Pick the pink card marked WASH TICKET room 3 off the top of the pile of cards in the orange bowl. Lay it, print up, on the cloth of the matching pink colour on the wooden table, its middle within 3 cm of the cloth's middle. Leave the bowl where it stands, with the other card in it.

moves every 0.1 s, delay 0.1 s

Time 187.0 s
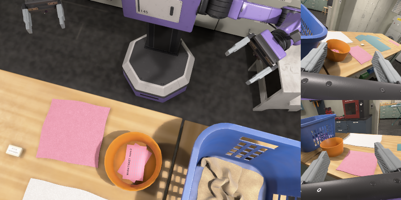C572 R418682370521507403403494478094e389733485 L566670330416507446446485583094e646725410

hold
R500497500 L500497500
R500491500e500491500 L500491500e500491500
R500482500e500482500 L500482500e500482500
R500473500e500474499 L500473500e500474499
R500467501e499469498 L500467501e500470498
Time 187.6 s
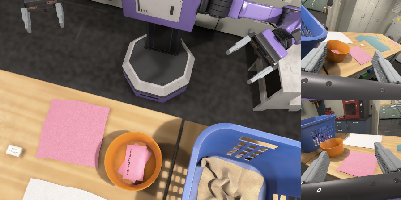C572 R418679370521507403403494478094e389730485 L566668330416507446446485583094e646722410

R500467500e499469498 L500468500e500470498
R500470500e499470499 L500470500e499470499
R500476500e500475500 L500475500e500475500
R500478500e500478500 L500477500e500478500
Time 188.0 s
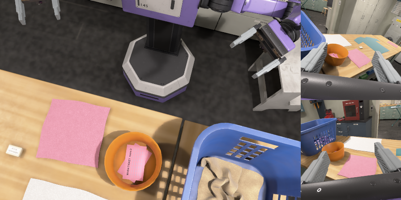C572 R418669370521507403403494478094e389720485 L566657330416507446446485583094e646712409

R500481500e501480501 L500481500e500480502
R500487500e502485503 L500488500e501485504
hold
hold
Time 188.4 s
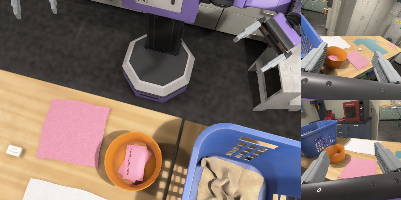C572 R418662370521507403403494478094e389713485 L566651330416507446446485583094e646705409

hold
hold
L489501497501499499500
L478504494502497498500
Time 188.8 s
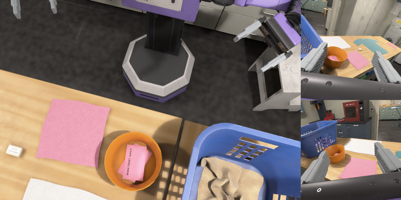C572 R418662370521507403403494478094e389713485 L566651330416507446446485583094e646705410

L463509488504495496500
L453514483506493495500
L446518478508491493500
L442522475509489492500
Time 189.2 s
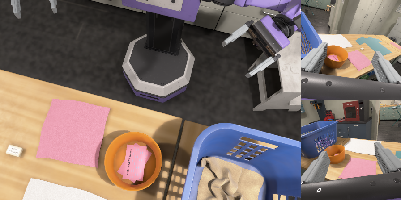C572 R418662371521507403403494478094e389712485 L556653327419512443441484579094e644700405

L441525472511487491500
L442529470511486490500
L444530468512485490500
L447533467512485489500
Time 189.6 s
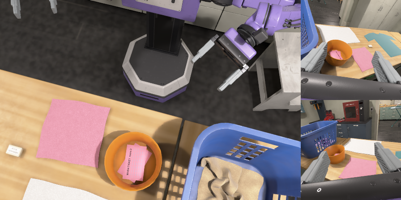C572 R418662370521507403403494478094e389712485 L537661318429527435430481569094e637689391

L449535465513484489500e449465455
L451536464513484489500
L453538463513484489500
L455540462513484488500
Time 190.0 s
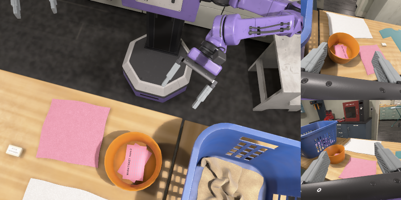C572 R418662370521507403403494478094e389713485 L519672306445545430417482553094e622677376

L458542462512484488500
L460543461512484488500
L463544460512485489500
L465546459512486490500
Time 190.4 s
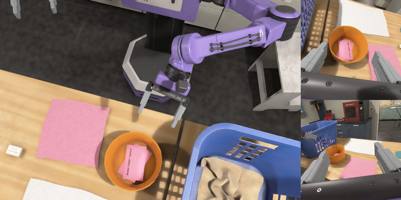C572 R418662370521507403403494478094e389713485 L505685294465562430407487535094e599669366

L468547459511487491500
L471548459510488491500
L476547461508489492500
L481545464506491493500
